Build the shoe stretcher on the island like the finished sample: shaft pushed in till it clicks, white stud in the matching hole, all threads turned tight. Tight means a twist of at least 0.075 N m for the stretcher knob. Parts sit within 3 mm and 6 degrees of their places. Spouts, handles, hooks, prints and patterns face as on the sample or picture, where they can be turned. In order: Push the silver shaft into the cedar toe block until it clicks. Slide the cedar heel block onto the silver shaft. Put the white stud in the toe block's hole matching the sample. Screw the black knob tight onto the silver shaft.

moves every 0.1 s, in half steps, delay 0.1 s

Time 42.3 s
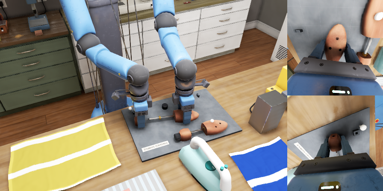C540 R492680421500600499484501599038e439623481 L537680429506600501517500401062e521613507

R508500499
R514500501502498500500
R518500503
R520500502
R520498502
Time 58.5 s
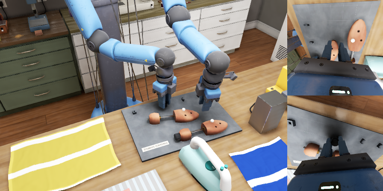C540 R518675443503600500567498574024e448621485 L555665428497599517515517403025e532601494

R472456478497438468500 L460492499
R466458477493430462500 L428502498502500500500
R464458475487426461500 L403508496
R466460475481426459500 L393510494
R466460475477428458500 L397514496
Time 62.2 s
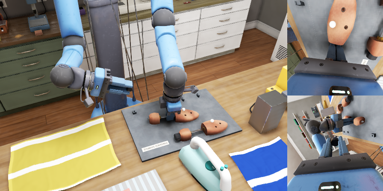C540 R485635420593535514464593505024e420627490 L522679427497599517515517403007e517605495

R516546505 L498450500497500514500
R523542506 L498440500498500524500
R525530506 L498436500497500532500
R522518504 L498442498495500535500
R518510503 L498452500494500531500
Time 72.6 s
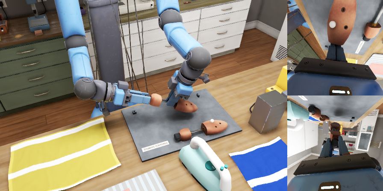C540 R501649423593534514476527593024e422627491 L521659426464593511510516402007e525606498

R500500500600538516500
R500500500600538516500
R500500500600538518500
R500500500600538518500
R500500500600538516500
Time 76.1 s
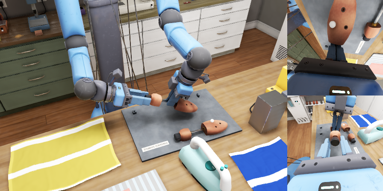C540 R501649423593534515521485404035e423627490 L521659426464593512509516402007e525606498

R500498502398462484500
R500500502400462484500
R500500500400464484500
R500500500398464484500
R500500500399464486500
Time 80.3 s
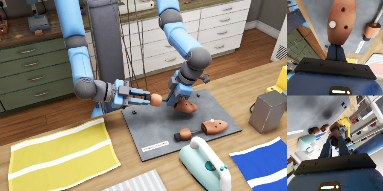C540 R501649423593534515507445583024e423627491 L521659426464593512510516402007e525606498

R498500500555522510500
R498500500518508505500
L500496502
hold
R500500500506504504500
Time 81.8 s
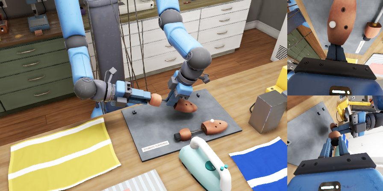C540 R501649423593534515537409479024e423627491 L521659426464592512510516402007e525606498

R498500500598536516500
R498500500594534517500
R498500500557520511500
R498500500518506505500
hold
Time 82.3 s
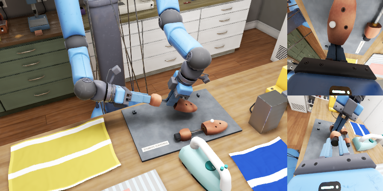C540 R501649423593534515529457415024e423627490 L521659427464592512510516402007e525606498

hold
R498500500543516509500
R500500500585532515500
R500500500598536516500
R498500500591534515500
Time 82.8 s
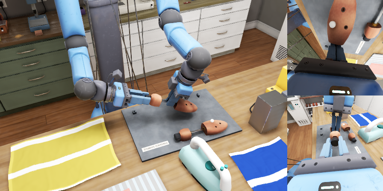C540 R501649423593533515516499401024e423627490 L521659427464593512510516402007e525606498

R498500500557520509500
R498500500518506505500
hold
hold
R498500502543516509500
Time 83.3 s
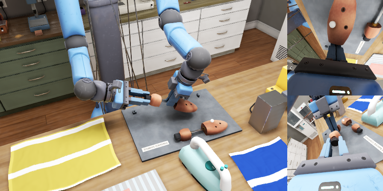C540 R501649423593533515503533406024e423627490 L521659426464593512510516402007e525606498

R498500502585532515500
R498500500600536516500
R498500500593534515500
R498498500557520509500
R500498500518506505500
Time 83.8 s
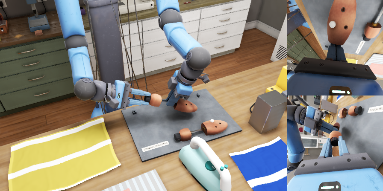C540 R501649423593533514476586456024e423627491 L521659427464593512510516402007e525606498

hold
hold
R498500500500500500511
hold
hold
hold
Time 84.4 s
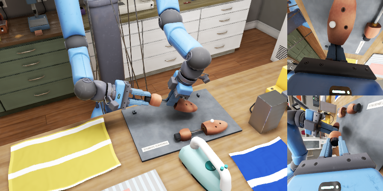C540 R501649423593533515475588459024e423627490 L521659427464593512510516402007e525606498

hold
hold
R500498502492498499500
R500498502455484494500
R500500502419470488500
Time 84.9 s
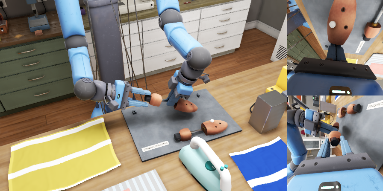C540 R501649422593534514475587457035e423627491 L521659427464593512509516402007e525606498

R500500500403464486500
R500500500400462484500
R500498502400462484500
R498498502400464484500
R498500500398464484500
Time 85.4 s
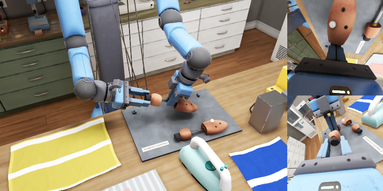C540 R501649423593534515508521403035e423627490 L521659427464593512509516402007e525606498

R500500500398462484500
R500500500400462484500
R500500500400464484500
R500498500398464484500
R500498502399462486500
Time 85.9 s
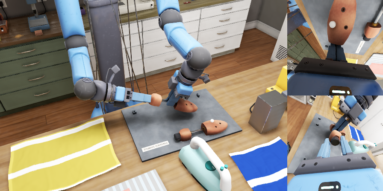C540 R501650422593534515535432436035e423627490 L521659427464593512509516402007e525606498

R500500502401462486500
R500498500400462484500
R498498500398464484500
R498500500407466485500
R500500502443478491500
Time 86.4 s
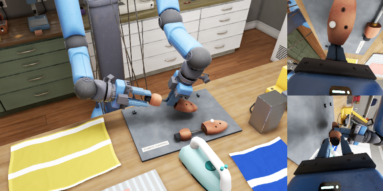C540 R501649422593535514529410534035e423627491 L521659427464593512509516402007e525606498

hold
hold
R500500500500500500465
hold
hold
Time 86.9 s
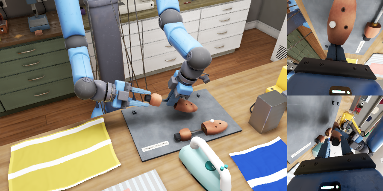C540 R501650423593535514521421558035e423627491 L521659427464593512509516402007e525606498

hold
hold
hold
R498498500506504502500
R498498500543516507500
R500500500581530514500
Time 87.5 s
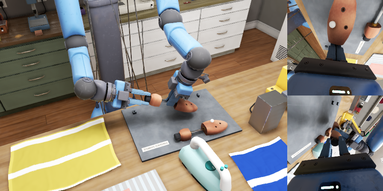C540 R501649423593534514521420556024e423627491 L521659426464593512510516402007e525606498

R500500500596536516500
R498500500591534515500
R498500500557522509500
hold
R500500500502502502500
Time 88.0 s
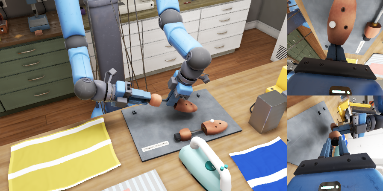C540 R501649423593534515537409481024e423627490 L521659426464593512509516402007e525606498

hold
hold
R498500500543516507500
R498500500585532513500
R498498500598538516500
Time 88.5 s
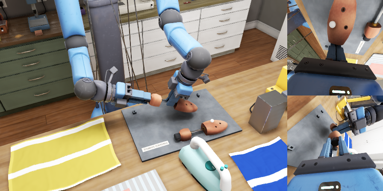C540 R501649423593534515537418456024e423627490 L521659427464593512509516402007e525606498

R498498500592536517500
R500500500557522511500
hold
R498500500502502502500
R498500500
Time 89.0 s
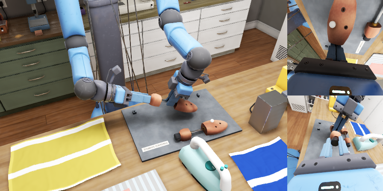C540 R501649423593534515530457415024e423627490 L521659427464593512509516402007e525606498

R498500500506504502500
R498500500543516507500
R498500500579530514500
R500500500596536516500
R500500500594534517500
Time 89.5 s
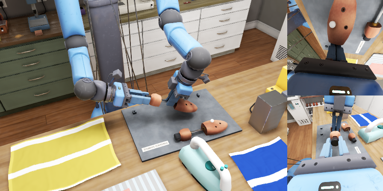C540 R501649423593534515517498401024e423627490 L521659427464593512509516402007e525606498

R498500500557522511500
R498500500518508505500
hold
hold
R498498500541516509500
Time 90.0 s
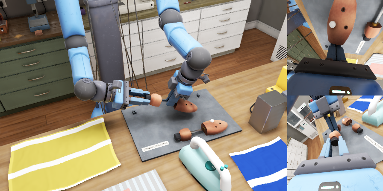C540 R501649423593533515503534406024e423627490 L521659427464593512509516402007e525606498

R498498500585532515500
R500500500598536516500
R500500500592534517500
R498500500557522511500
R498500500518508505500
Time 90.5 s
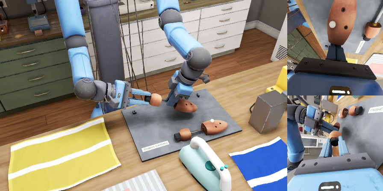C540 R501649423593533515478584450024e423627490 L521659426464592512509516402007e525606498

hold
hold
R498500500500500502510
hold
hold
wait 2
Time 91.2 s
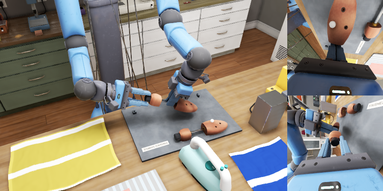C540 R501649423593533515475588459031e423627490 L521659427464592512509516402007e525606498

hold
R500500500476492496500
R500500500435476489500
R500498502409466487500
R500498502401464486500
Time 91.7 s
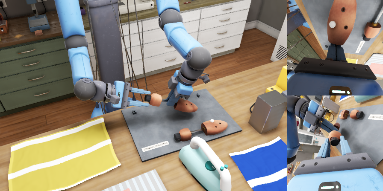C540 R501649423593534515486570430034e423627490 L521659427464593512509516402007e525606498

R500500502400464484500
R500500500400462484500
R500500500398462484500
R500498500398464484500
R498498500400464484500
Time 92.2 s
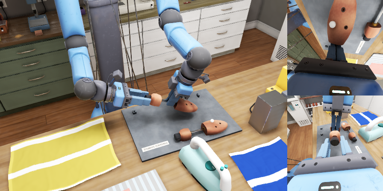C540 R501650423593534515522482404034e423627490 L521659427464593512509516402007e525606498

R498500502400462484500
R500500502398462484500
R500498500398464484500
R500498500401464486500
R500500500401464486500
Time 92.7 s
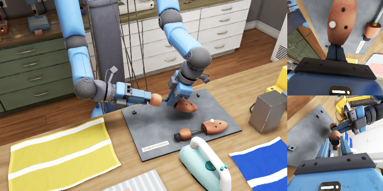C540 R501649423593534515537415464034e423627491 L521659427464593512509516402007e525606498

R500500500400462484500
R500500502400462484500
R500498500423472488500
R498498500463488495500
hold
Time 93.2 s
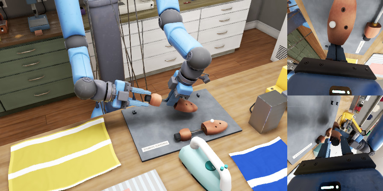C540 R501649423593535514522419554034e423627491 L521659427464593512509516402007e525606498

R500500502
R500500502500500500466
hold
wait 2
R500498500
hold
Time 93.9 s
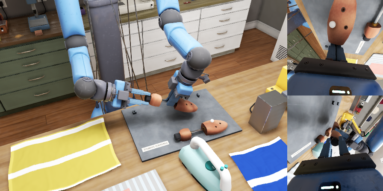C540 R501649423593535514521421558024e422627491 L521659426464593512510516402007e525606498

R500500500522508504500
R500500500563524509500
R500500500591534515500
R500500500600536516500
R500500500577530512500
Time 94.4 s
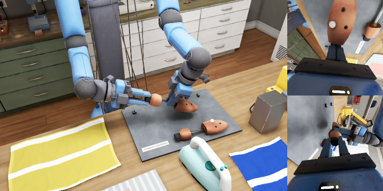C540 R501649423593535515530408527024e423627490 L521659426464593512510516402007e525606498

R500500500535514505500
hold
hold
R500500500543518509500
R500500500585534515500
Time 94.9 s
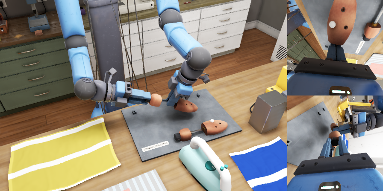C540 R501649423593534515537409480024e423627490 L521659426464593512510516402007e525606498

R500500500598538516500
R500500500591536515500
R500500498557522509500
R500500500518508505500
hold
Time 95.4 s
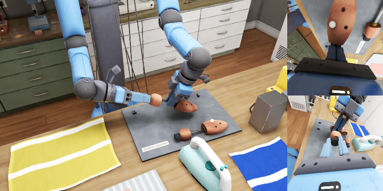C540 R501649423593534516530456415024e423627490 L521659426464593512509516402007e525606498

hold
R500500500543516509500
R500500500585532515500
R500500498598538516500
R500500500592536517500
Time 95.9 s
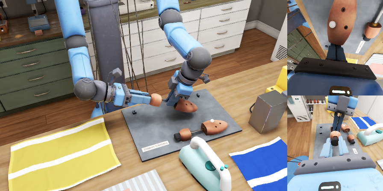C540 R501649423593534516524479405024e423627490 L521659427464592512509516402007e525606498

R498500500557522511500
hold
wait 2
R500500500500502502515
hold
hold
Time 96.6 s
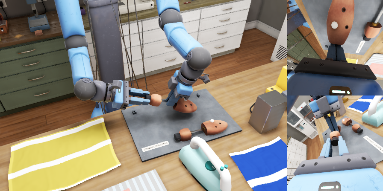C540 R501649423593533515504533406024e423627490 L521659427464592512509516402007e525606498

hold
hold
hold
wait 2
R494498500
R486494499
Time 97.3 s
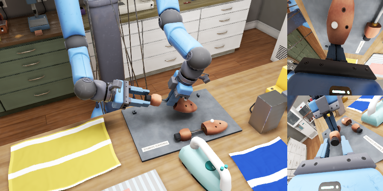C540 R501649423593534515503533406039e423627490 L521659427464593512509516402006e525606498

R465484495
R445472490 L500500500500500498500
R435462489 L500510500497498492500
R437458491 L500520500493498487500
R456468496 L502530500486498479500
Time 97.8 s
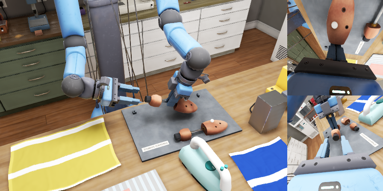C540 R490644421593534514503533406039e421627491 L521660426466594511510515402006e525607498

R480482498 L502540500482496471500
R494492500 L502546500481494467500
L504546500482494469500
L502540498484496475500
R500500500 L500534500489498483500
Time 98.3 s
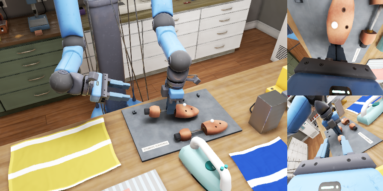C540 R484639420593534515503533406039e420627490 L522672426492600495516496401006e518615509

L502524500493500491500
L500518502498500496500
L500508500
L500502500
hold
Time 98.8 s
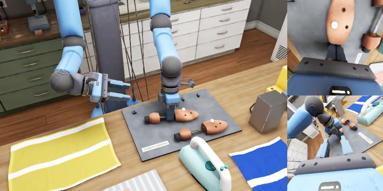C540 R484639420593534515503533406039e420627490 L522679426501599489516489402006e516617512

hold
L500500500500500500510
L500500500500500500508
hold
hold
hold
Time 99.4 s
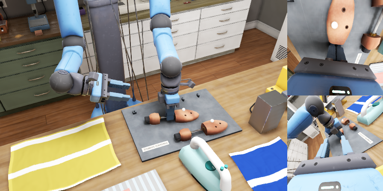C540 R484639420593534515503533406039e420627490 L522679426501599489516489402006e516617512

hold
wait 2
L500496502
L500490502
L498476502
L498460502500500500535
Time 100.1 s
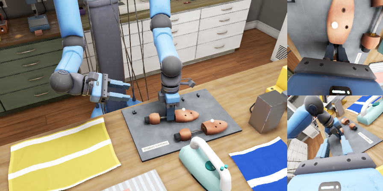C540 R484639420593534515503533406039e420627490 L522678426501599489516489402014e516617512

L500442502
L500430500
L500430498
L500440498
L500460498
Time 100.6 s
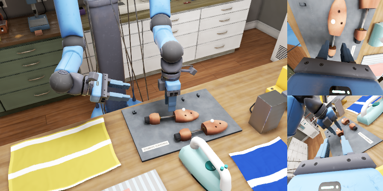C540 R484639420593534515503533406039e420627490 L522662426501599489516489402046e516616511

L500482500
L500494500
hold
hold
hold
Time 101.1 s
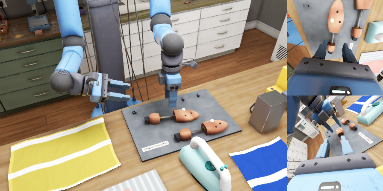C540 R484639420593534515503533406039e420627490 L522656426501599489516489402049e516616510

hold
hold
hold
hold
hold
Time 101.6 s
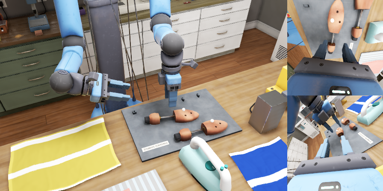C540 R484639420593534515503533406039e420627490 L522656426501599489516489402049e516616510

hold
hold
hold
hold
hold
